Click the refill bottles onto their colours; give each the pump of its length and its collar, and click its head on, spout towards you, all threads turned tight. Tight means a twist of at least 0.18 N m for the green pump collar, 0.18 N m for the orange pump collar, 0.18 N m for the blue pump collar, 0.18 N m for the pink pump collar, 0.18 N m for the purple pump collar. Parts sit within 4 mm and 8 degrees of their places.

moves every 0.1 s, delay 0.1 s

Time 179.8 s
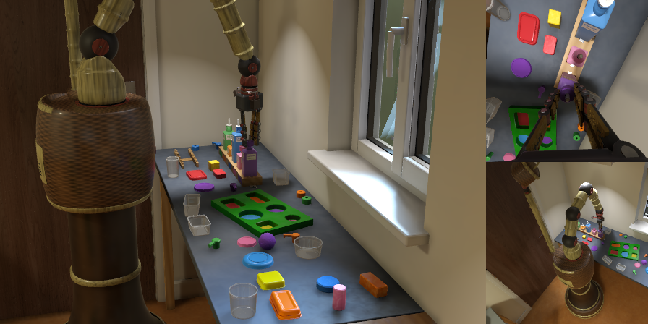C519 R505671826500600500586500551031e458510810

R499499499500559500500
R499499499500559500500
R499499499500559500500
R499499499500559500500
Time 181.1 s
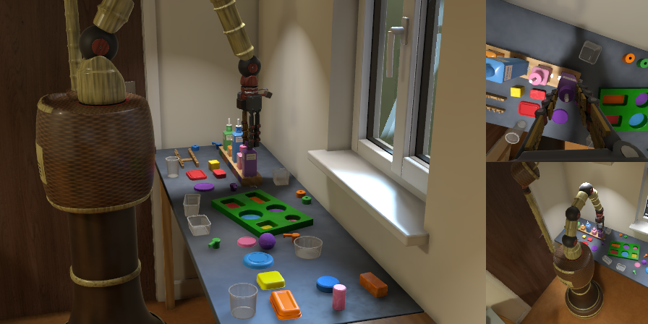C519 R505672826499600500556500417040e458510810

R499498499500452500500
R499499499500442500500
R499499499500442500500
R499498499500442500500
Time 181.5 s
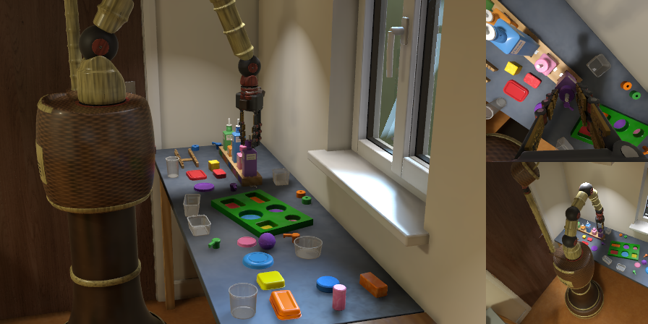C519 R505672826499600499592500460040e458510810

R500498499500441500500
R499498499500441500500
R499499499500441501500
R499499499500442501500
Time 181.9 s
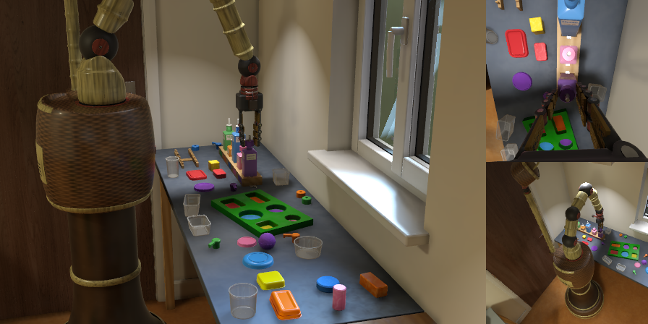C519 R505672826500600499590501544040e457510810

R500499499501442500500
R500498499501441500500
R499498499500441500500
R499498499500441500500
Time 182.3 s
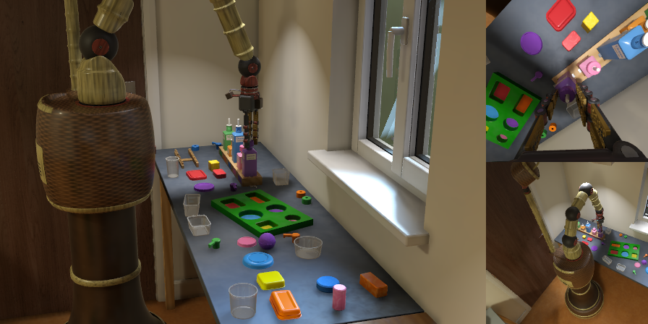C519 R505672826499600500525501597040e458510810

R499498499500442500500
R500498499500442500500
R499499499500441500500
R499499499500441500500
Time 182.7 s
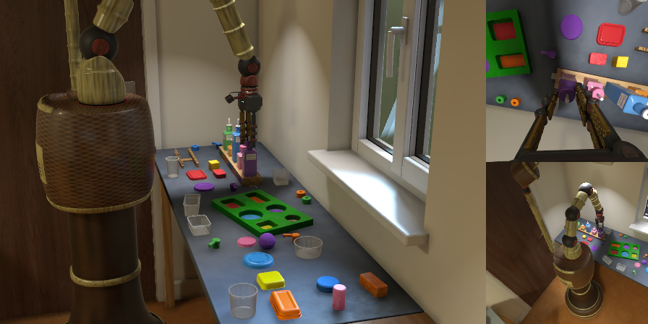C519 R505672826499600499443500582040e457510810

R499498499500442500500
R500498499500442500500
R499498499500441501500
R499499499500441501500
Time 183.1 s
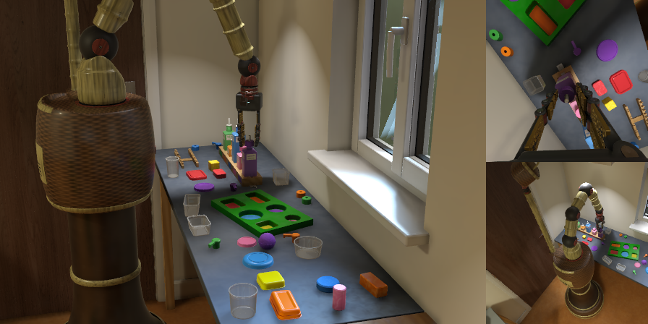C519 R505672826500600499400500509040e457510810

R500499499501441500500
R499499499501442500500
R499498499500442500500
R499498499500441500500
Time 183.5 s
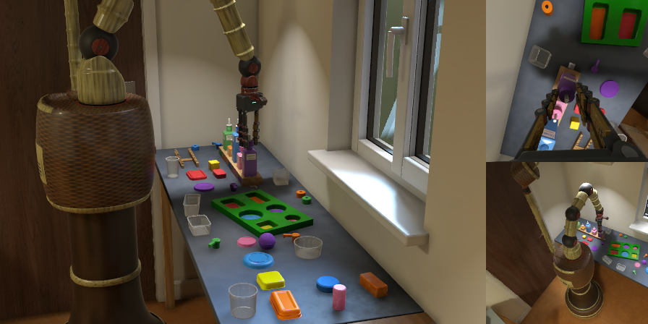C519 R505672826499600500429499430040e457510810

R499498499501445500486
R499498499501466500500
R499498499500487500500
hold
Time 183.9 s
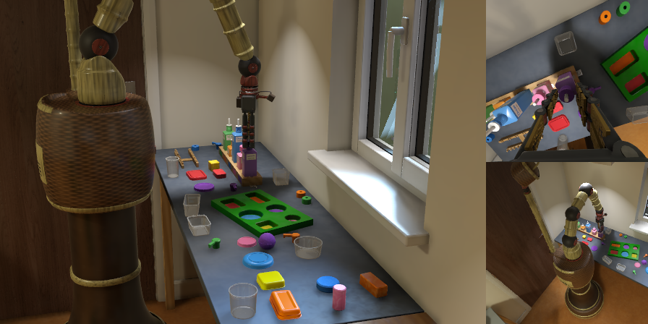C519 R505672826499600500493500400040e457510810

hold
hold
hold
R499499498500501500492
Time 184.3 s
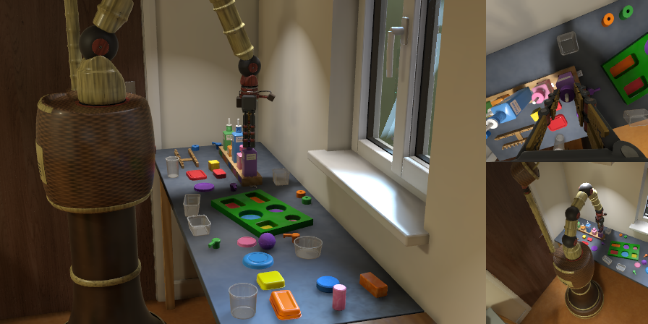C519 R505671826499600499495499400031e457510810

hold
hold
R499499498500524500504
R499499498500548500500
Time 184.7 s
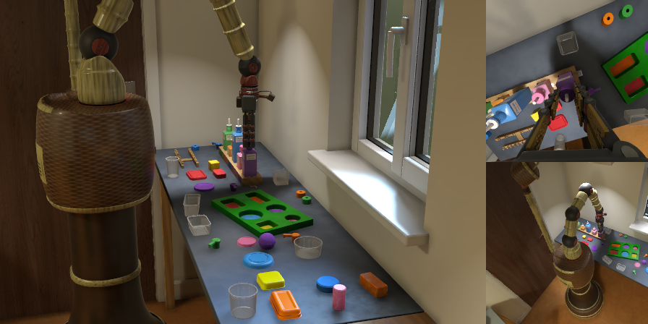C519 R505672826499600499495499400031e457510810

R499499498500558500500
R499499498499559500500
R499499498499559500500
R499499498499559500500
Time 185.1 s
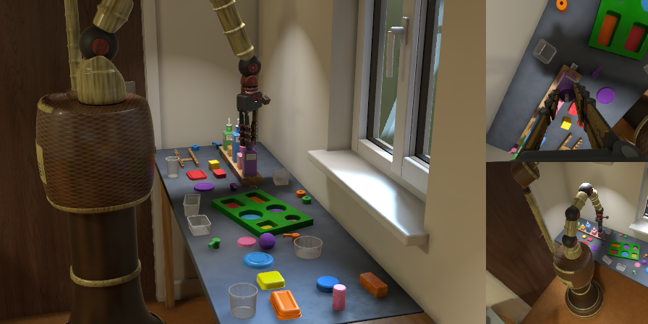C519 R505672827499600500427499432031e457510810

R499499498499559500500
R499499498499559500500
R499499498500559500500
R498499498500559500500
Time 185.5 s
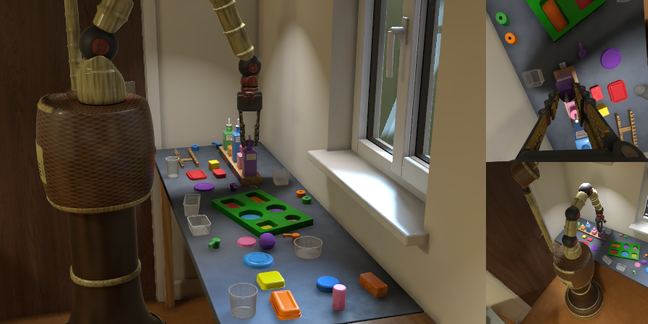C519 R505672827499600500401499511031e457511810

R498499498499559500500
R498499498499559500500
R498499498500559500500
R498499498500559500500
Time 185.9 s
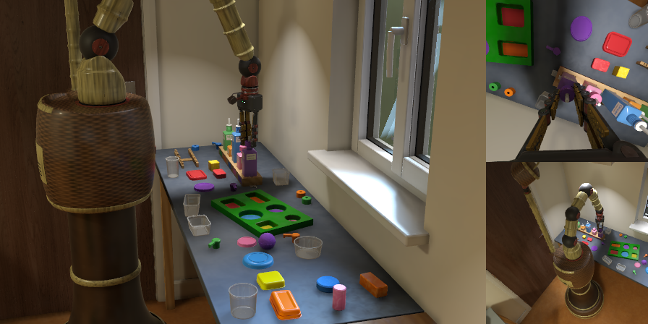C519 R505672826499600500445500583031e457511810

R498499498499559500500
R498499498499558500500
R498499499499558500500
R498499499499559500500
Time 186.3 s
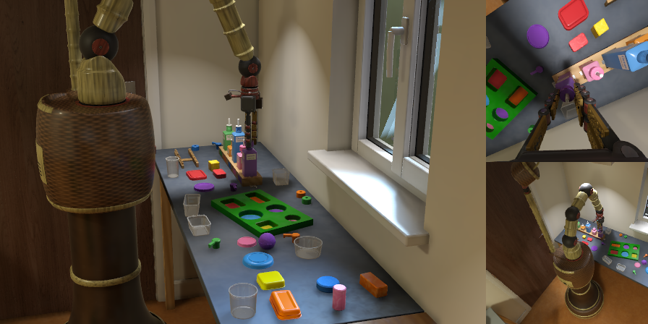C519 R505672826499600500528500596031e457511810

R498499499499559500500
R499499499500558500500
R499499499500558500500
R499499499500559500500
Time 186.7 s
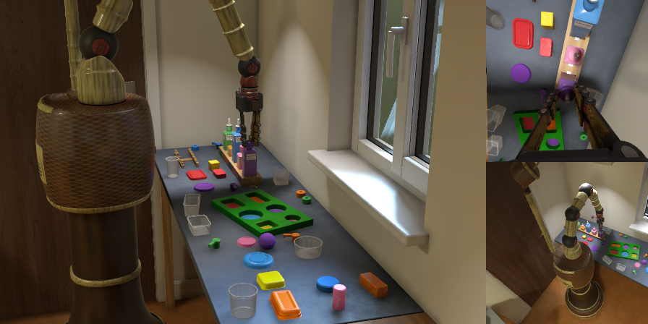C519 R505672826500600500591500541031e457511810

R499499499500559500500
R499499499500559500500
R499499499500559500500
R499499499500555500510
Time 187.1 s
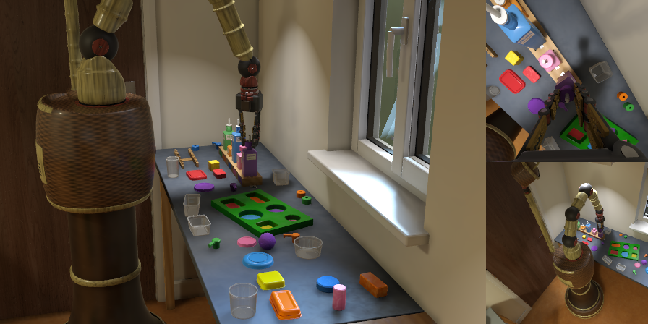C519 R505672826500600500590500457031e457511810

R499499499500534500509
R500499498500513500500
hold
hold
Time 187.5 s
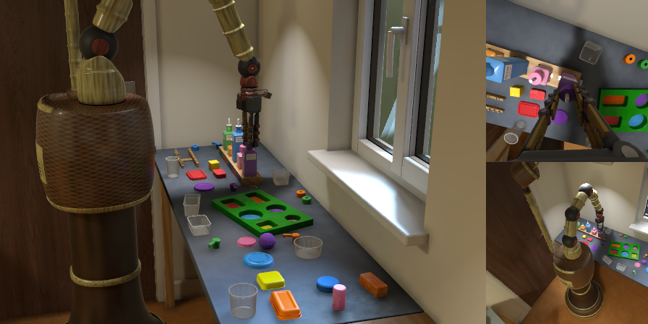C519 R505672826500600500557500418031e457511810

hold
R499498499
hold
hold
hold
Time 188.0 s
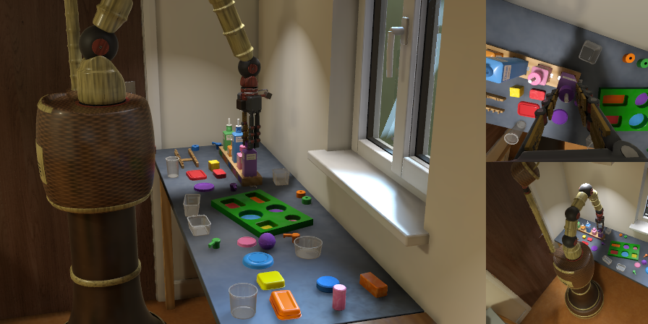C519 R505672826499600500557500418040e457511810

R499498500500476500500
R500498499500452500500
R500499499500442500500
R499499499500442500500
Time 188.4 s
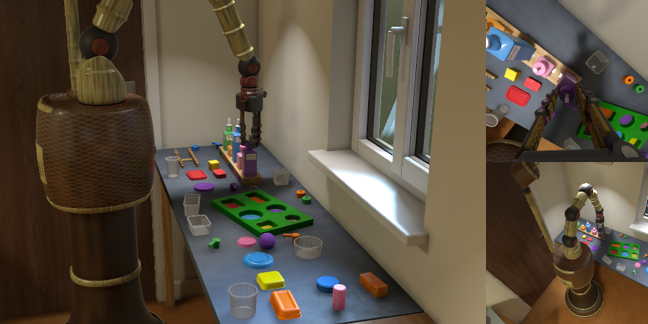C519 R505672826500600499587500450040e457511810

R499499499500442501500
R499498499500442501500
R499498499501442500500
R499498499501442500500
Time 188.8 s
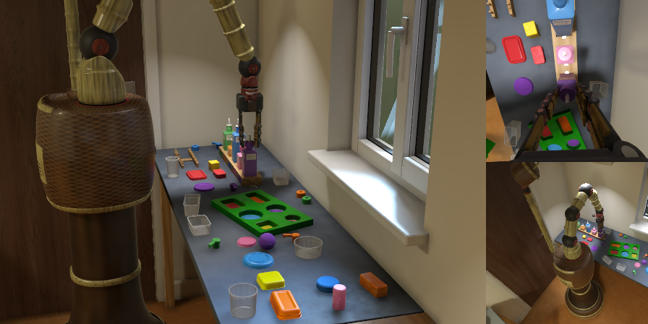C519 R505672826499600499594501533040e457511810

R499498499500442500500
R500499499500442500500
R499499499500442500500
R499499499500441500500
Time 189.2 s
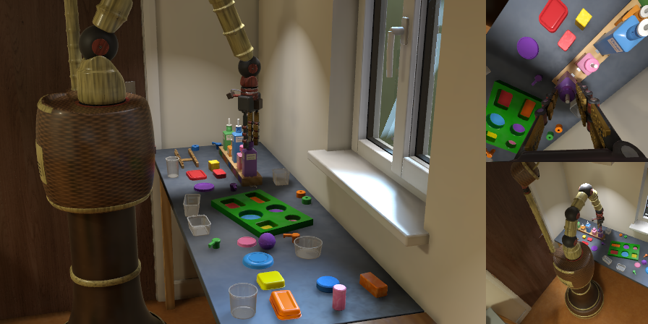C519 R505672826499600499537501593040e457511810

R499498499500441500500
R499498499500442500500
R499498499500442500500
R499499499500442501500
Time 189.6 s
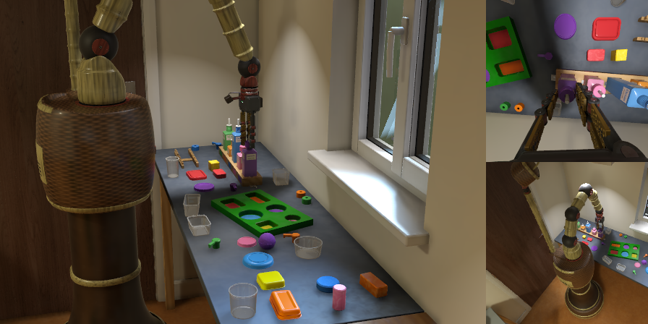C519 R505672826500600499453500588040e457511810

R500499499500442501500
R500498499501442500500
R499498499501442500500
R499498498500442500500
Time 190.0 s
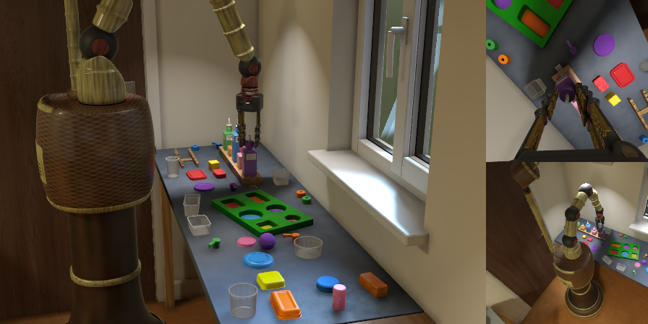C519 R505672826499600500402499522040e457511810

R499499499500442500500
R499499499500442500500
R499499499500442500500
R499498499501442500500
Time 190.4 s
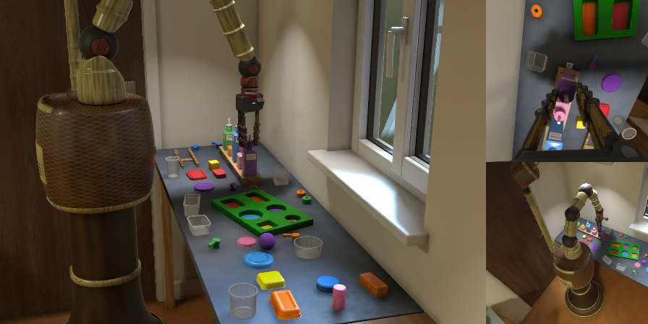C519 R505672826499600499420499440040e457511810

R499498499501441500500
R499498499500445500486
R500498499500466500500
R500498499500488500500
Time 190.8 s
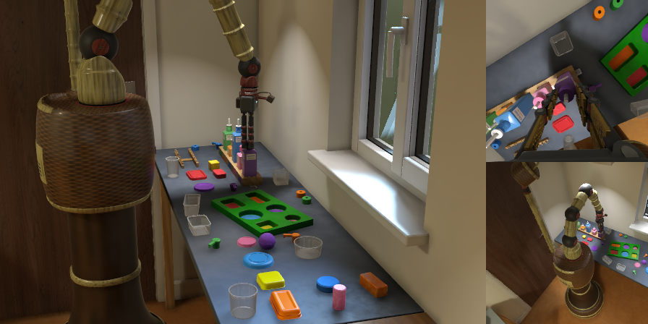C519 R505672826499600499487499401040e457511810

hold
hold
hold
hold
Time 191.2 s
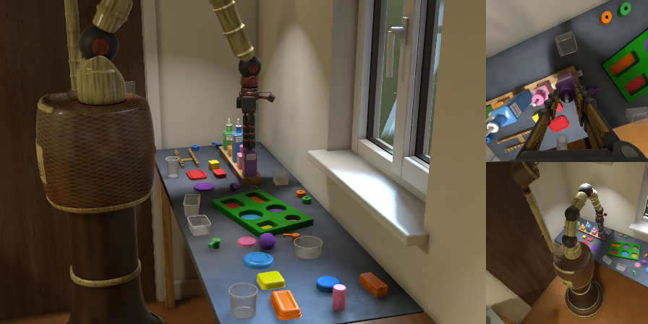C519 R505672826499600499491499400032e457511810

R499499498500500500492
hold
R498499498500500500504
hold
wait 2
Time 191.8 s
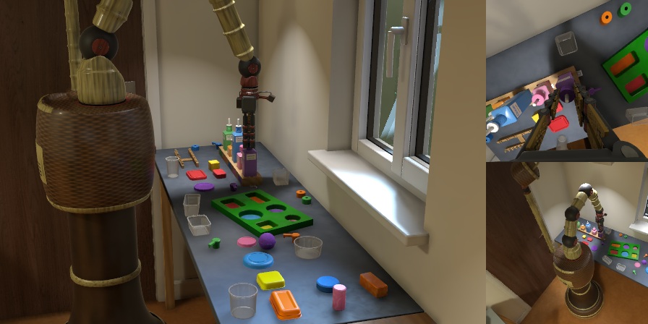C519 R505672826499600499492499400031e457511810

hold
hold
hold
R499499498500523500500
R499499498500546500500
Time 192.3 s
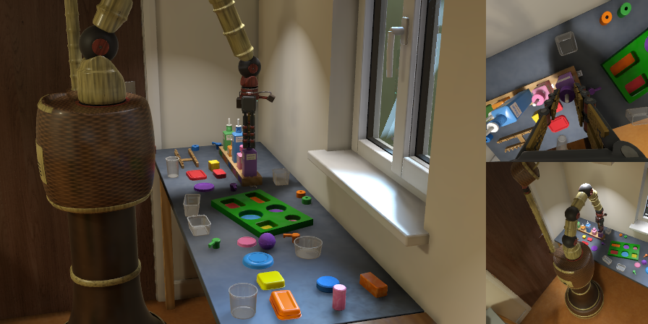C519 R505672826499600499492499400031e457511810

R499499498500556500500
R499499498500557500500
R498499498500557500500
R498499498500557500500
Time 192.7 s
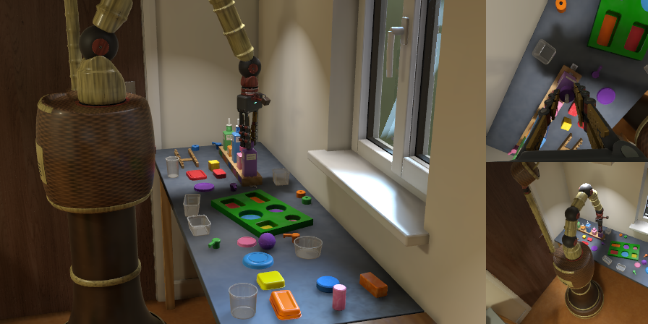C519 R505672826499600500427499432031e457511810

R499499498500557500500
R499499498499556500500
R499499498499556500500
R499499499499557500500
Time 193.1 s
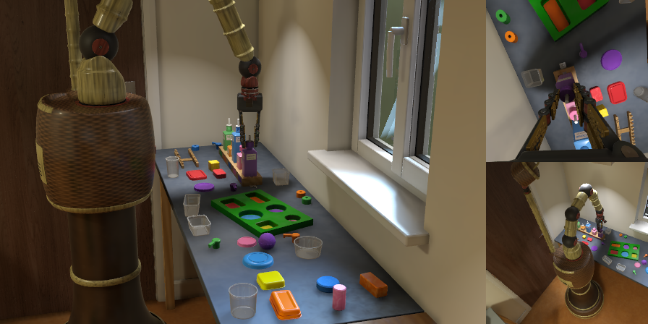C519 R505672826499600500400499508031e457512810

R499499499499557500500
R499499498499556499500
R499499498499556499500
R499499499499556500500
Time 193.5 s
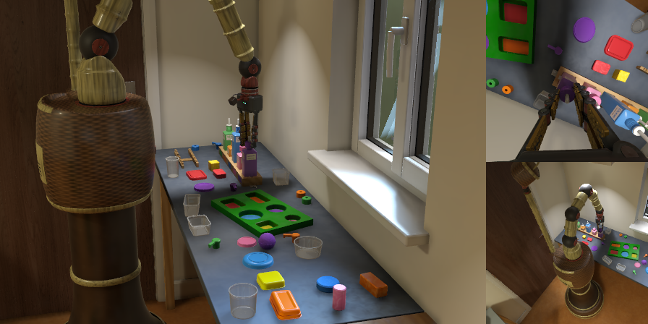C519 R505672826499600500439499579031e457512810

R499499499499556500500
R499499498499556500500
R499499498499556500500
R499499499499556500500
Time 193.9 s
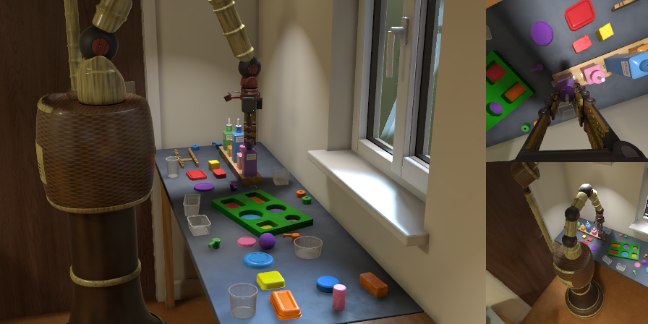C519 R505673826499600500517500598031e457512810

R499499499499556500500
R499499498499554500500
R499499498499542500500
R499499498499529501500
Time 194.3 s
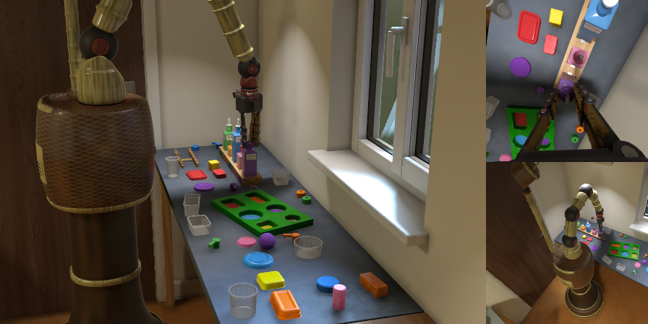C519 R505673826500600500584500555031e457512810

R499499498499523501500
R499499498500523500500
R499499498500523500500
R499499497500523500500
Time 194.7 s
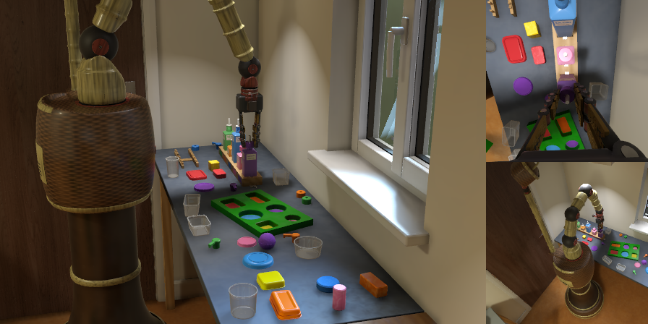C519 R505673827499600500598501521032e457512810

R499499498500522500500
R499499499499522500500
R499499499499523500500
R499499498500522500500
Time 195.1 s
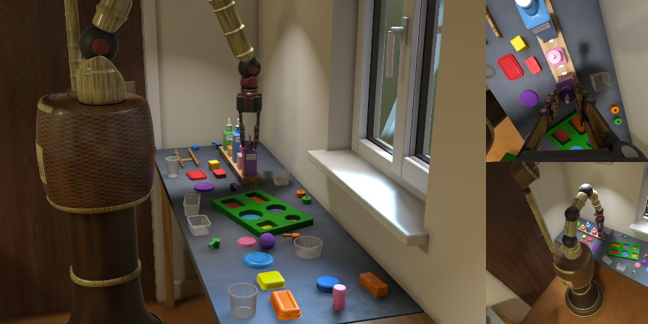C519 R505673827499600500599501490032e457512810

R499499497500514500500
hold
hold
R499499499500500500500
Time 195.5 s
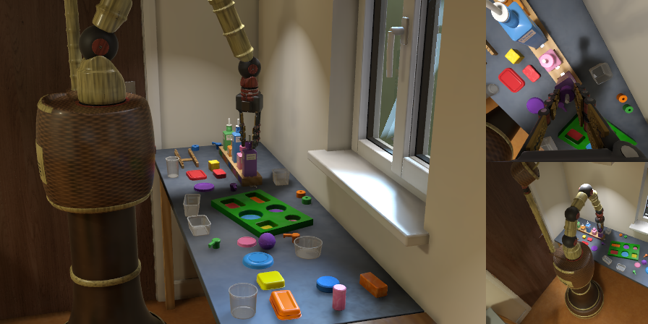C519 R505673826499600500595501470031e457512810

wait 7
R499498499500500500513
hold
hold
hold
hold
